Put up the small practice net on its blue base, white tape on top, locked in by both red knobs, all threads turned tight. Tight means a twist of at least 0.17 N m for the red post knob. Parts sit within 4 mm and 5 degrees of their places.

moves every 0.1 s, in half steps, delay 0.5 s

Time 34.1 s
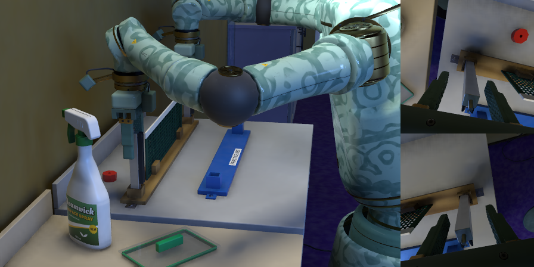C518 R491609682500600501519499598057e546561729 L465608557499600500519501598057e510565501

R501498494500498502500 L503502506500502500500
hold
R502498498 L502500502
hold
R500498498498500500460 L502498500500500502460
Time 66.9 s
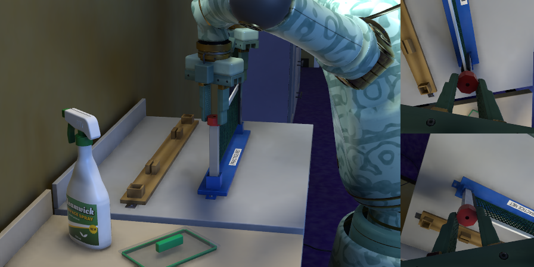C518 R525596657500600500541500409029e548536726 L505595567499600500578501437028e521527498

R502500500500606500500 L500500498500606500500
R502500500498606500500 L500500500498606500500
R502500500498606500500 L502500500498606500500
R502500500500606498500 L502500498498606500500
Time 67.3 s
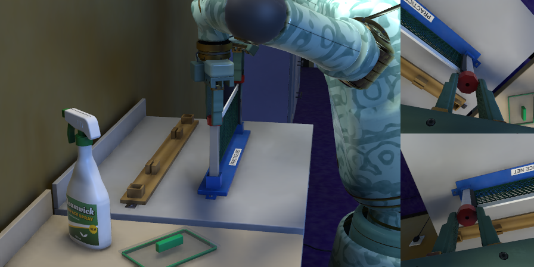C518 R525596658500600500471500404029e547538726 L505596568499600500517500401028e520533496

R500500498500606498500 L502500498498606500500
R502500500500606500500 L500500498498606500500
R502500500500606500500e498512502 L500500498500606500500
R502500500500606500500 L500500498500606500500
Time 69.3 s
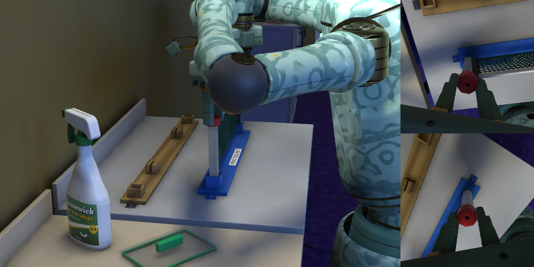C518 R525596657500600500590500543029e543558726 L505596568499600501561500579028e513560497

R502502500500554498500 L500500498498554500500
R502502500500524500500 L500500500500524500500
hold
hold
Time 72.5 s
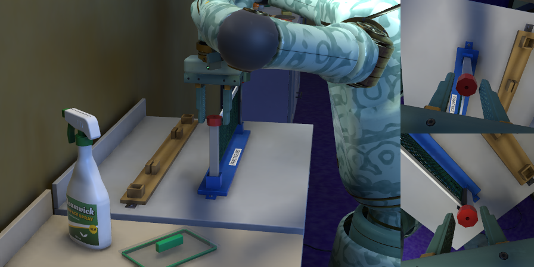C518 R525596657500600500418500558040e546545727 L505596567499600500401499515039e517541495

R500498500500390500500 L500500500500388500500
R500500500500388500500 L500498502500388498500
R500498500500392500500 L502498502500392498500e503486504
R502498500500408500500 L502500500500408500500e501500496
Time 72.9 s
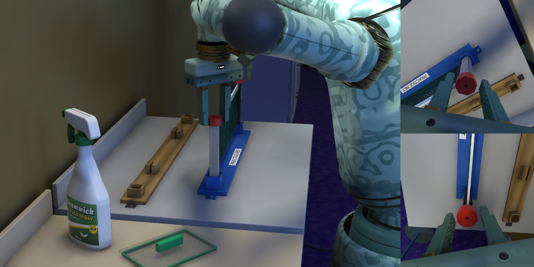C518 R525596658500600500402500478040e546543727 L505596568499600500422499437039e519535496

R502498498500428500500 L500500498500430500500e501504494
R502500500500460500500 L500498500500460500500
R500500500500486500500
hold
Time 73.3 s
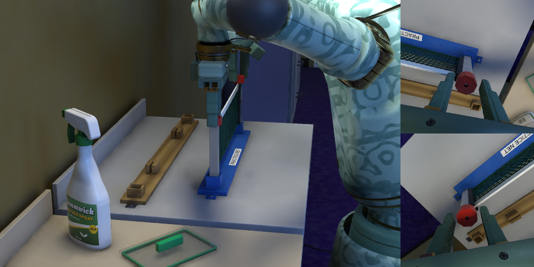C518 R525596657500600500450500413040e547540727 L505596568499600500495500400039e520530497

L502500500
R502498500500502502487 L502500500500500500487
hold
R500498500500500500500
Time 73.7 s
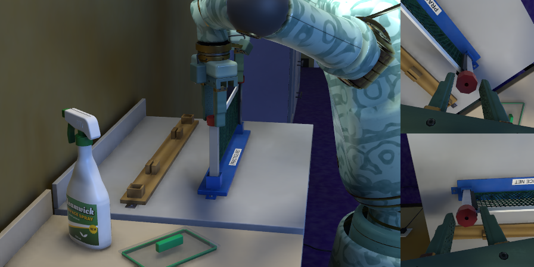C518 R525596657501600500501500400040e548537726 L505596567499600500546500411039e520530497

hold
R502498500500504500500 L502498500500504500500
R502500500500526500500 L502498500500526500500
R502500500500554500500 L502498500502554500500
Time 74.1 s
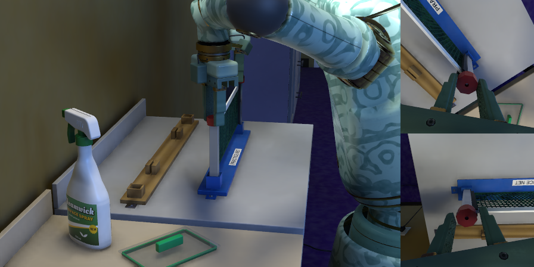C518 R525596657500600500502500400028e548537726 L505596568499600500547500412028e520529497

R502500500500580500500 L502498498502580500500
R502500500500598500500 L502498500500598500500
R502500500500606500500 L500498500500606502500
R502500502500606500500 L500498500500606502500
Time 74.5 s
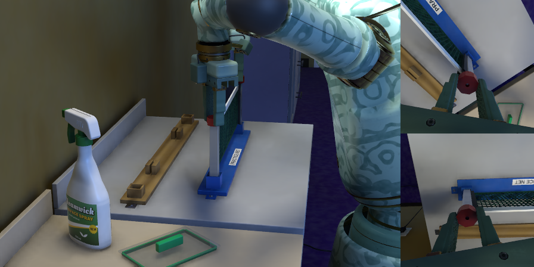C518 R525596657500600500498500400029e548537726 L505596568499600500543500410028e520529497

R502500500500606500500e498508502 L502498498500606500500
R502500500498606500500 L502500500498606500500
R502500500500606500500 L500500500498606500500
R500500500500606498500 L500498498500606500500
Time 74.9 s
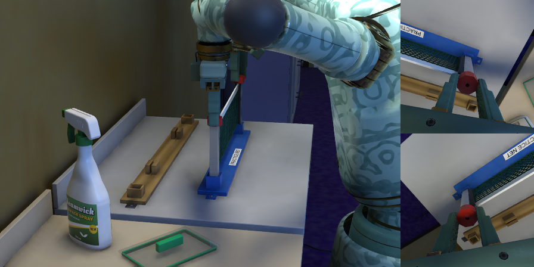C518 R525596657500600500440500420029e547539726 L505596568499600500482500402029e519534496

R500500500500608498500 L502498498500606500500
R502500500500608500500 L502498498498606502500
R502500500500606500500 L502500498498606502500
R502500500500606500500 L500500498500606500500
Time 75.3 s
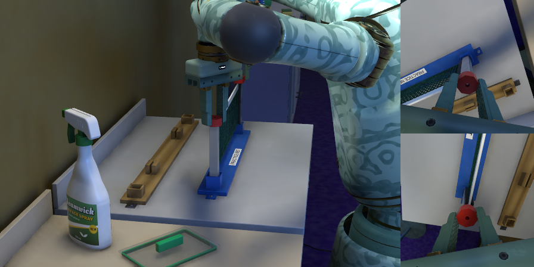C518 R525596658500600500401500487029e547542727 L505596568499600500417499444029e518539495

R502500500500606500500 L500500498500606500500
R502500500500606500500 L500500498498606500500
R502500500500608500500 L500500498498608502500
R502500498500608500500 L502500498498606500500
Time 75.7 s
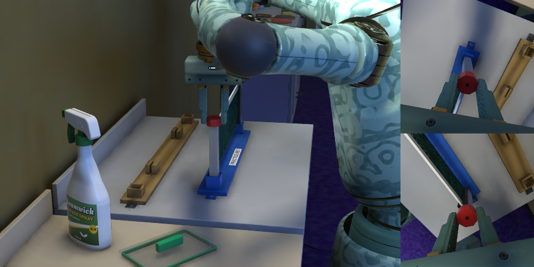C518 R525596658500600500421500562029e546545727 L505596568499600500402499520029e516545495

R502500498500606500500 L502500498498606500500
R502500500500606500500 L502500498498606500500
R502500500500606500500 L502500498498606500500
R500502500500606500500 L502500498498608500500
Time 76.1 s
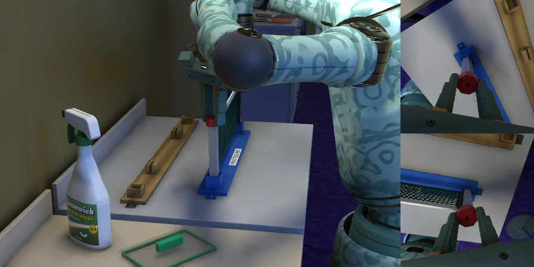C518 R525596658500600500489500599029e545550727 L505596568499600500446499584029e515550495

R500502500500606500500 L500500498498608500500
R502502500500604500500 L500500500498604500500
R502502500500590500500 L500500500498588500500
R502502500500568500500 L502500500498568500500
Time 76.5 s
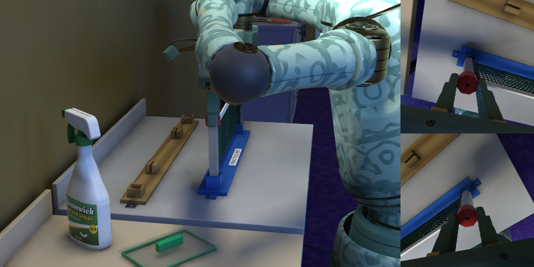C518 R525596658500600500564500577029e544554726 L505596568499600501522500597029e514555496

R502502500500538500500 L502500498498538500500
hold
L500500500500502500500
hold
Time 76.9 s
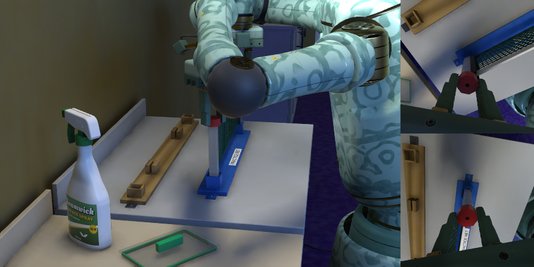C518 R525596657500600500599500510029e543559726 L505596568499600501584500554029e513561497

hold
R500502500500516498500 L502500500500516500500e500496500
R500502500500534498500 L502500500500534500500e502492498
R502502500502542500500 L500500500500542500500
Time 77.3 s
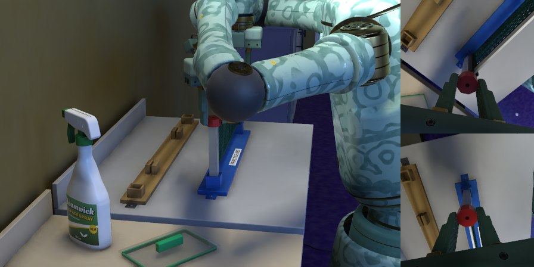C518 R525596657500600500599500486029e542562725 L505596568499600500595501532029e513563498

R502502500502538500500 L500500500500538500500
R502502500500524500500 L502500500500524500500
hold
hold
R502502500500516500500 L502500498498518500500e500492500
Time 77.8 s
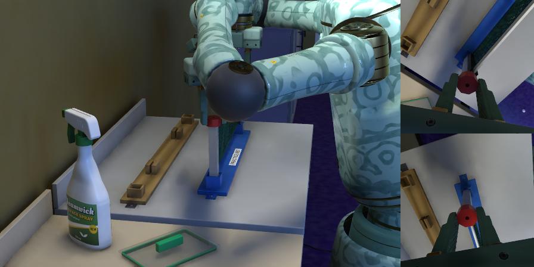C518 R524596657500600500596500474029e542563725 L505596568499600500598501520029e513562498

R502502502500534498500 L500500498498536500500
R502502502500542498500 L500500500500542500500
R502502500502540500500 L500500500500540500500
R502502500502524500500 L500500500500526500500
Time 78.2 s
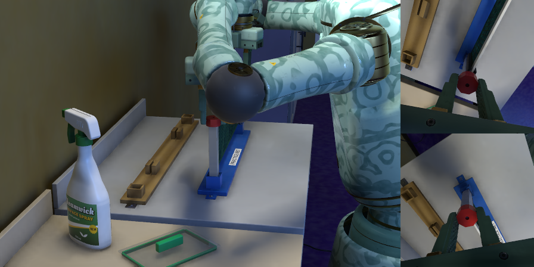C518 R524596657500600500590500456029e541564724 L505596568499600501600501501029e513563498

L500500498
hold
hold
L500500498498500500510
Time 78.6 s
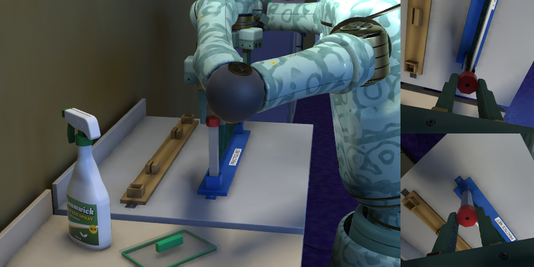C518 R524596658500600500579500439029e541565724 L505596568499600500598501481029e512563498

hold
hold
L502498500
L502498500500488500500
L502498500500466500500
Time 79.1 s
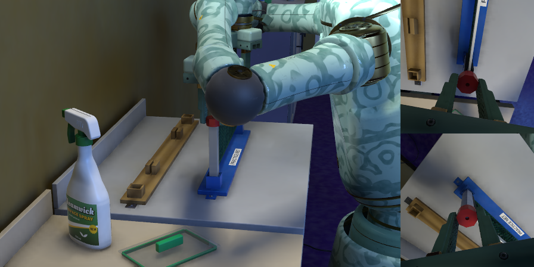C518 R524596657500600500572500431029e541566724 L505596568499600501596501471029e512564498

L502498502500440500500
L500498502500420502500
L500498502500418500500
L502498502502430500500
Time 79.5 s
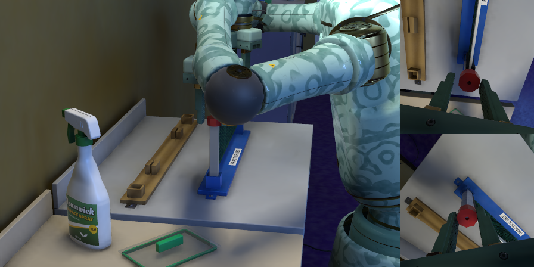C518 R524596657500600500572500431029e541566724 L505596567499600500596501471039e512564498

L502500500502452500500
L502500500500478500500
hold
hold
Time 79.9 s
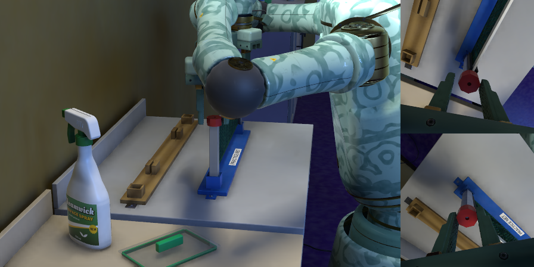C518 R524596657500600500572500431029e541566724 L505596568499600500599501511039e513560498

L500498500
L500498500500500502487
hold
L502498500500500500500
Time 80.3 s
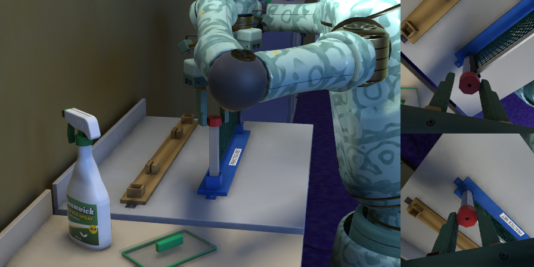C518 R524596657500600500572500431029e541566724 L505596568499600500588500547039e513558497

hold
L502498500500510500500
L502498500500526500500
L500498500500546500500
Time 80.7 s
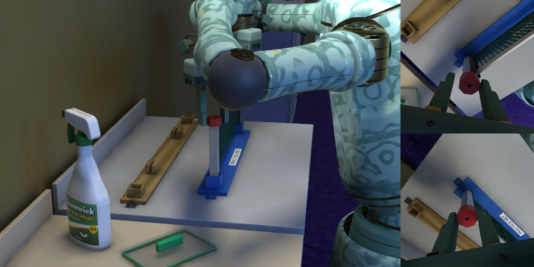C518 R524596657500600500572500431029e541566724 L505596568499600500588501547033e513558497

L500500500498562500500
L500500498498564500500
L500500498500556500500
L500500500500538500500
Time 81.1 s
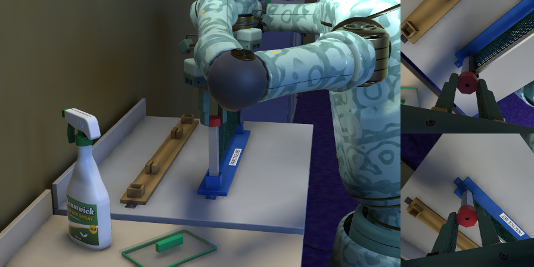C518 R524596657500600500572500431029e541566724 L505596568499600500589501545029e513558497

hold
hold
hold
R502500500500500500522 L500498500500500502522
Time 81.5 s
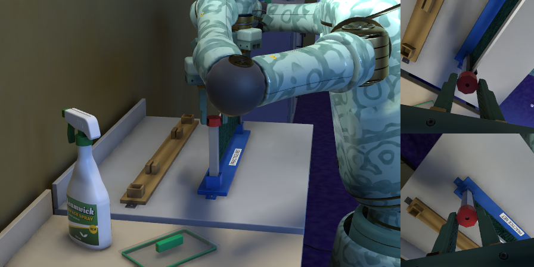C518 R524596657500600500572500431029e541566724 L505596568499600500600501508031e513561498

hold
hold
R502500500 L502500500
R502494500500500500505 L502494500500500500505
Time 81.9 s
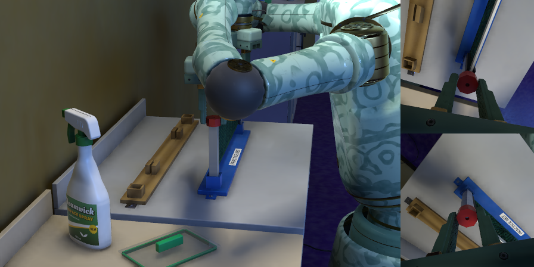C518 R524596657500600500572500431029e541566724 L505596568499600500600501491029e512562498

R502484500 L502484500
R502466500500500500515 L500468500500500500514
R502446500 L500448500
R502434500500500500514 L500434500500500500515e502438502
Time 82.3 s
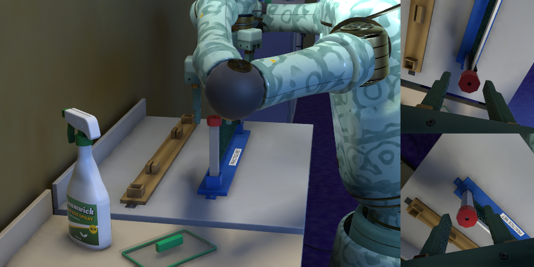C518 R524596657500600500572500431051e541566724 L505596568499600500600501491051e512562498

R502430500 L502432500e508430498
R502440500498500500505 L502442500500500500504e508446498
R500460500 L502460500e504468501
R500478500 L500478500e502482502
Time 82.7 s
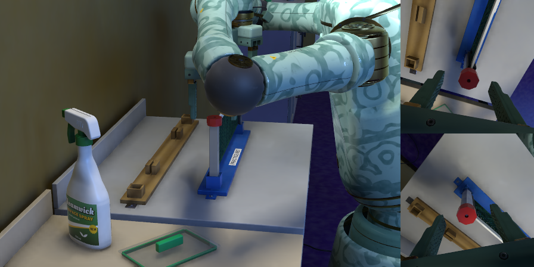C518 R525593657500600500572500431071e540564723 L505593568499600500600501491070e512559498

L500490500e502490500
hold
hold
hold
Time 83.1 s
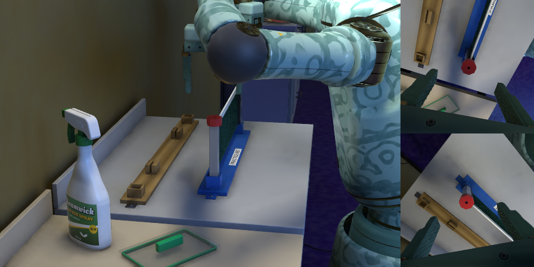C518 R525579657500600500572500431090e539554722 L505579568499600500600501491089e513547498

hold
hold
hold
R500500500
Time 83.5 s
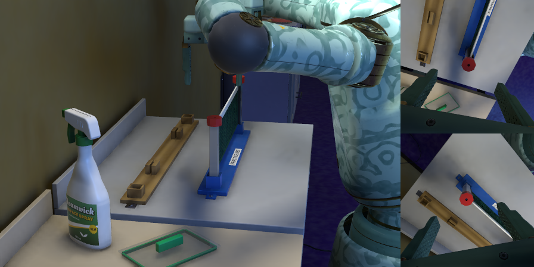C518 R525576657500600500572500431090e539552722 L505576568499600500600501491089e514544499

hold
hold
R502500500
hold
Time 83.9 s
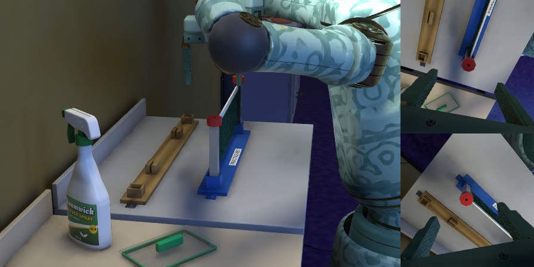C518 R525576657500600500572500431090e539552722 L505576568499600500600501491089e514544499

hold
hold
hold
hold
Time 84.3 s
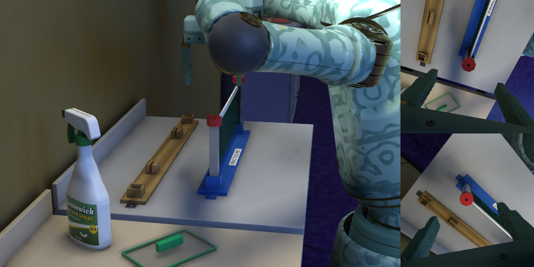C518 R525577657500600500572500431090e539552722 L505576568499600500600501491089e514544499

done
